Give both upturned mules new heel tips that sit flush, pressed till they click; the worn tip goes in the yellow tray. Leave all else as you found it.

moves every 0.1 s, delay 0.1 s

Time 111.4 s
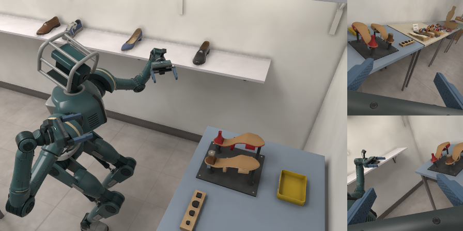C539 R412676458580514558556516419110e345738409 L486696574526525407404501474110e435746640

hold
B505499500
B518495500
B533492500
B543489500
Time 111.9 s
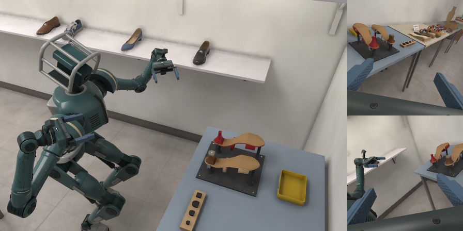C539 R416676456581514558556516419110e348738407 L490696572526525407404501474110e438746639

B542489500
B532492500
B515497500
hold
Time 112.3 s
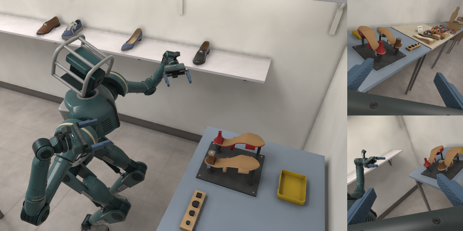C539 R431677449580514558556516419110e364738400 L506696564525525407403500474110e454746631

hold
hold
hold
hold
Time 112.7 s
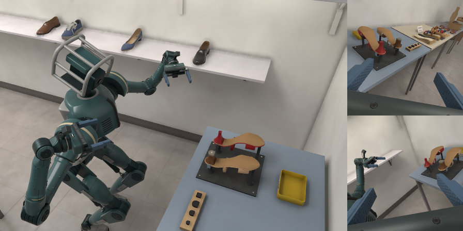C539 R430676450580514558556516419110e364738400 L505696565526525407404501474110e454746631

hold
R500497500e500497500 L500497500e500497500
R500491500e500491500 L500491500e500491500
R500484500e500484500 L500484500e500484500
R500478500e501478499 L500478500e501478500
R500473500e501473497 L500473500e502474501
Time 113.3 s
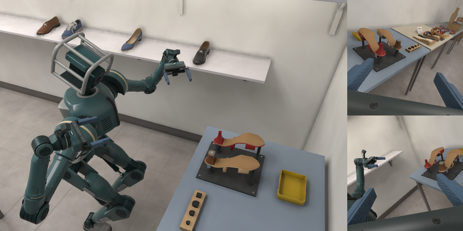C539 R431673450580514558556516419110e364734400 L505692565526525407404501474110e454743631

R500474500e501473498 L500474500e502475501
R500478500e500478499 L500477500e501478500
R500480500e500480500 L500480500e500480500
R500480500e500480500 L500480500e500480500
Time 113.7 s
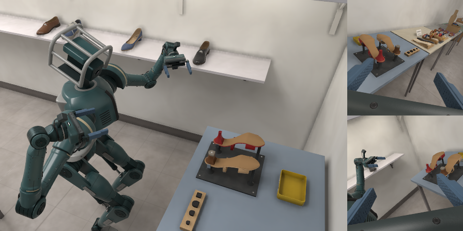C539 R431662450580514558556516419110e365723399 L505681565526525407404501474110e455732632

R500479500e500480500 L500480500e500480500
R500481500e500481501 L500481500e499481500
R500480500e500481501 L500480500e499480500
R500479500e500479501 L500479500e500479500
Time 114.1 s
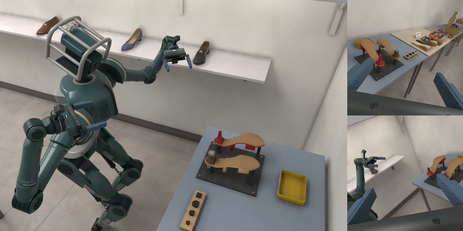C539 R431653450580514558556516419110e365715399 L505673565526525407404501474110e455724632

R500479500e500479500 L500479500e500479500
R500481500e499482501 L500482500e499481500
R500486500e498487504 L500486500e497485499
R500493500e498494504 L500493500e497492499
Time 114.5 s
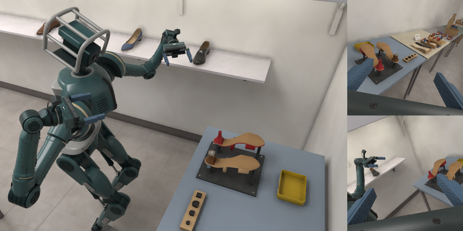C539 R431644450580514558556516419110e365706399 L505664565526525407404501474110e455715632

hold
hold
hold
hold
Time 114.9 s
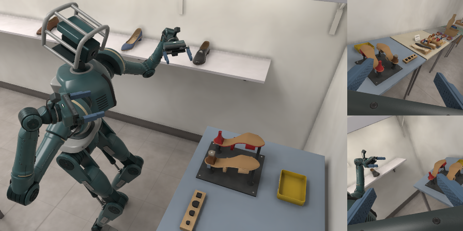C539 R431643450580514558556516419110e364705400 L505662565526525407404501474110e454713631

R511505495499502502460 L503504492501498501460
R523511489499505504460 L507510482502495502460
R534518483499507505460 L510515472504493503460
R541523479498509507460 L512519465505491504460
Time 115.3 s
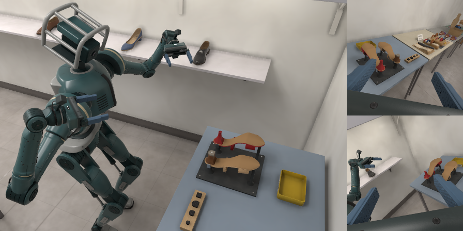C539 R437646447582517554551517416095e364704400 L507665560529528408405499469096e454713631

R543526477497510508460 L514521462505490504460
R543528476497511508460 L515522461504490504461e514501485
R542531476497511507460 L515522460505490504500e518502480
R541533477497511507464 L514521460505490504500
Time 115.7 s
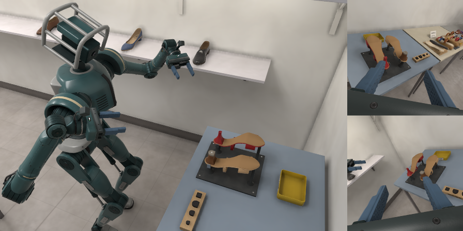C539 R456657437587529541537519409059e362699399 L513674544540536416410496456066e459712627

R540535477497511508500e501480493 L514521460505490504500
R538536477498511508500e505477493 L514522461505489504500
R536538477498511508500 L514522461505489504500
R534539478497511508500 L514522461505490504500
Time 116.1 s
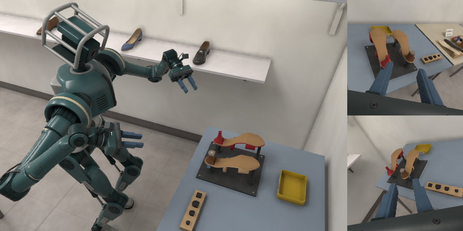C539 R471671429588539528522518404028e363691396 L519683529548544424417494444044e467713616

R532541478497511508500 L514522461505490505500
R530542479498511507500 L514522461505489505500
R529544479498510507500 L514522460505489504500
R528546479497510507500 L514522461505490504500
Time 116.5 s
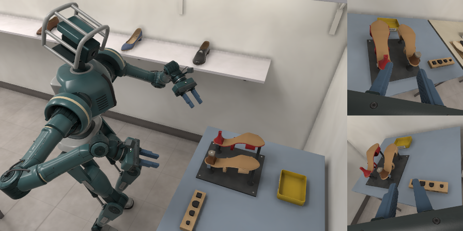C539 R486690419585551511503516401028e369683393 L526693510556554437429493430044e475713601

R526547480497511508500 L514522461505490504500
R524547481498511508500 L513522462505489504500
R523547481498510507500e536473497 L513522462505489504500
R523548481497510507500e543468499 L513523461506490505500e507483461
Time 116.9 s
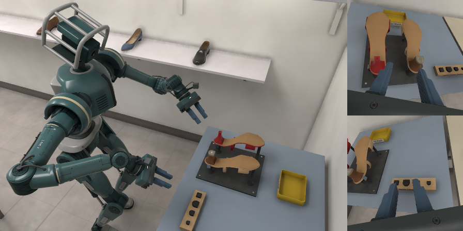C539 R497711411579561497487511401028e381673390 L532702494561561450441495420044e479712582

R523547480497510508500e551466504 L513523461506490505500e510472466
R523547480498511508500e557470509 L514522463505490504500e510466466
R523547481498511508500e560478514 L513521463504490504500e506463463
R521544483498510507500e558486517 L512520466504491504500e501465461
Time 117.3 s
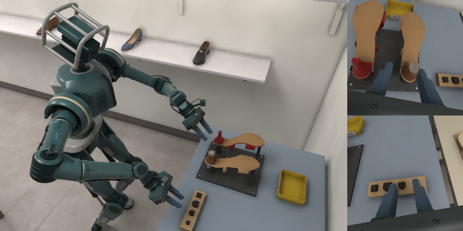C539 R506728404572568485474506404028e402660392 L538711479563568463452498413044e482701566

R517535486498507505500e548493517 L509515474504492503500e497470465
R512523491498505503500e531499512 L506509483502495502500e496480475
R506511496499503502500 L503504492
R502504499 L501501498500499501500
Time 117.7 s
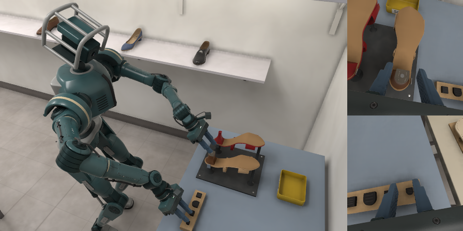C539 R514744398564573475463500407028e421657399 L542718467564573474462500408044e482689552

L500501500
hold
hold
R500504499 L500507501
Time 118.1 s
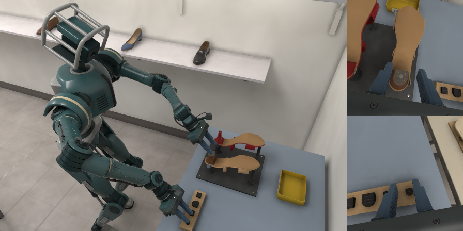C539 R514745398563573474463500407028e423657399 L542718467563573475463500407044e482688551

R500509499e506503502 L501514501
R500513498e509502504 L502517501
R501512499e510501505 L501514500499499500500
R500512499500501500500e512501506 L500509500
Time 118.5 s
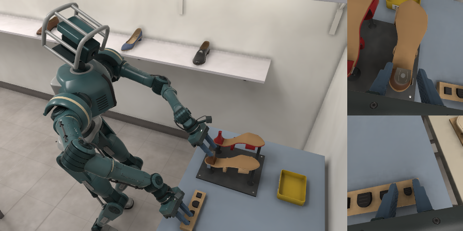C539 R514749397563573474463500407028e425658400 L543723467563573475463500407044e481691551

R500510499e512498507
R500506499
L500500500
hold
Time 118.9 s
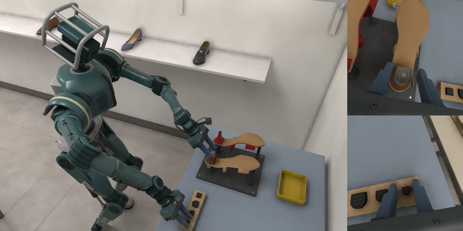C539 R515752397563573474462500408028e429657402 L543725467563573475464499407044e481692551

hold
R500500500500500501473 L500500501500500500460
L500500500500500500460
L500500500500500500460
R500500500
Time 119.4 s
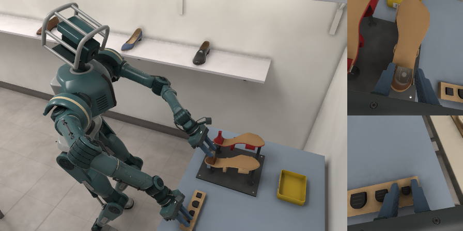C539 R515752397562574474462500408018e429657403 L543725468563573475464499407032e481692551

hold
hold
R500499500 L500499500
R500494500 L500494500
R500488500 L500489500
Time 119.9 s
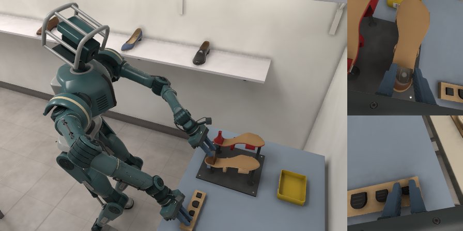C539 R515751397562574474462500408015e429657403 L543725468563573475464499407029e481692551

R500485500 L500483500
R499486500 L500480500
R499493500 L500487500
L501492500
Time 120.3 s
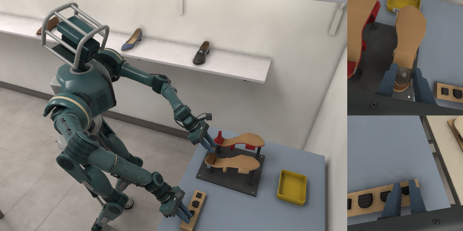C539 R514746397562574474462500408015e428653403 L543719468563573474463499407029e482689551

R500500500 L500495500
hold
hold
hold
R488499498 L505496510
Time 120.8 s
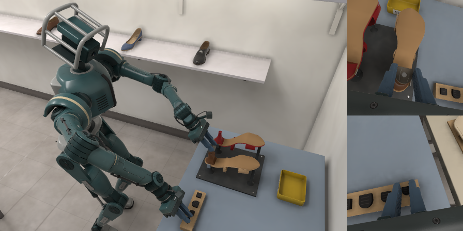C539 R514746397562574474462500408015e428652403 L543717468563573475463499407029e482688551

R473497496e474499487 L510492521501499501500
R458495494e457499481 L516487533501499503500
R451494493500499499500e447501481 L518486539501499503500
R451495493 L520488542501498503500
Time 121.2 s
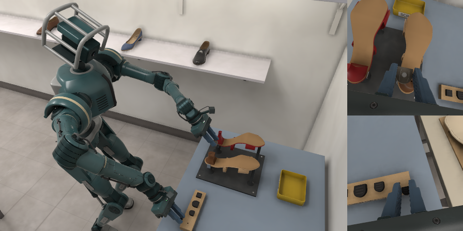C539 R504745395562574474462500408015e417652398 L546714475562574476464499407029e484687557

R454495494e442511487 L518491539501498503500
R459496496e445513491 L517493535502499503500
R464496501e457506497 L515496532502499502500
R467495503500499500500e469492503 L515497530501499502500
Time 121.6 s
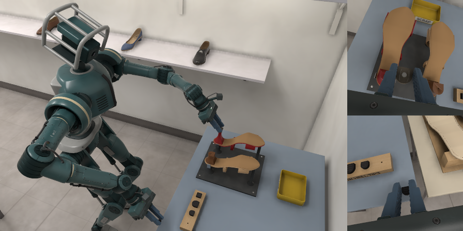C539 R484743393563573475463500407015e393656392 L554709492559578478466499406029e487685569

R474493510e477489504 L516498532501498502500
R492490526e489506500 L519498539501498503500
R507489536e498523495 L519499540501499503500
R512492529e498534493 L514500530501499502500
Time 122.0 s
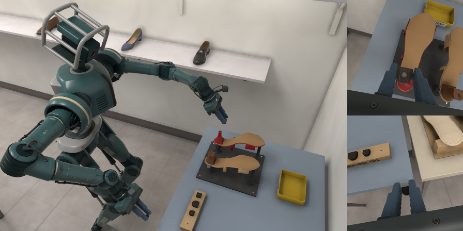C539 R474740396564573476464500407015e382655392 L559708505558579480468500405029e488684577

R512495518e490557494 L509500519501499501500
R510496511500500499500e483579500 L506500514501499501500
R509496510e488580507 L507500515
R509497512e501562510 L507499515500499501500
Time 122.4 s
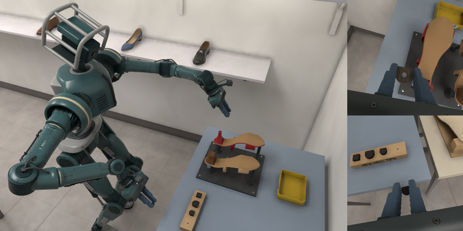C539 R480737408564573476464501407015e379679390 L565708517555581482469500405029e488684583

R513496517 L508500517500499502500
R519495525 L513500527501499502500
R526492533 L518499537501499503500
R531490540 L521498543501499503500
